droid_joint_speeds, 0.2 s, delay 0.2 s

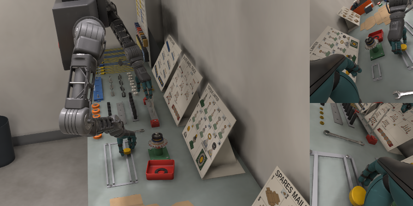R joints -23 42 -58 112 -21 -31 32, 130 -77 24, 1 -1 -100, 64 76 0, 60, tips 15 9 124, 24 85 126, 6 85 125, -10 40 66. L joints 68 76 -121 135 39 -23 7, 262 177 198, 1 0 -100, -34 94 -1, 96, tips 15 12 123, 23 -106 124, 6 -107 126, -10 -40 66. Torso joints 614. Camera 85 -1766 1024, 11 90 -41, 98 -16 -9

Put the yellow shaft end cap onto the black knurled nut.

[0.00, 0.00, 0.00, 0.00, 0.00, 0.00, 0.00, 0.69, 0.000, 0.022, 0.001, 0.000, -0.032, 0.001, 0.000, -0.027, 0.001, 0.000, 0.000, 0.000, 0.00, 0.00, 0.00, 0.00, 0.00, 0.00, 0.00, 0.00, 0.000, 0.000, 0.000, 0.000, 0.000, 0.000, 0.000, 0.000, 0.000, 0.000, 0.000, 0.000, 0.000]
